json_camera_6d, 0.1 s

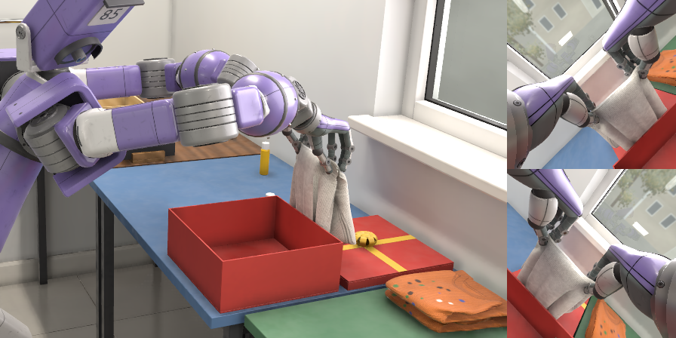R 165 -9 1678, 21 88 43, 72 -43 54, 2, tips 14 34 125, 22 50 126, 3 52 127, -12 47 122. L 110 -51 1781, 21 88 43, -95 28 -10, 1, tips 15 -36 125, 22 -52 126, 4 -52 127, -13 -47 122. Base. Camera 753, 6 -95 -32
{"right": {"position": [0.165, -0.009, 1.678], "rotation": [-0.657, -0.197, 0.728, 0.724, -0.434, 0.536], "gripper": 0.002, "thumb": [0.014, 0.034, 0.125], "index": [0.022, 0.050, 0.126], "middle": [0.003, 0.052, 0.127], "ring": [-0.012, 0.047, 0.122]}, "left": {"position": [0.110, -0.051, 1.781], "rotation": [0.211, 0.393, -0.895, -0.954, 0.281, -0.102], "gripper": 0.001, "thumb": [0.015, -0.036, 0.125], "index": [0.022, -0.052, 0.126], "middle": [0.004, -0.052, 0.127], "ring": [-0.013, -0.047, 0.122]}, "base": [0.000, 0.000, 0.000]}

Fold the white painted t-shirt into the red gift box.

{"right": {"position": [0.148, -0.002, 1.671], "rotation": [-0.658, -0.201, 0.726, 0.727, -0.421, 0.542], "gripper": 0.000, "thumb": [0.022, 0.080, 0.098], "index": [0.017, 0.021, 0.109], "middle": [0.005, 0.036, 0.117], "ring": [-0.012, 0.048, 0.122]}, "left": {"position": [0.092, -0.043, 1.775], "rotation": [0.211, 0.388, -0.897, -0.957, 0.268, -0.109], "gripper": 0.000, "thumb": [0.021, -0.084, 0.096], "index": [0.018, -0.022, 0.109], "middle": [0.005, -0.035, 0.117], "ring": [-0.013, -0.047, 0.122]}, "base": [0.000, 0.000, 0.000]}
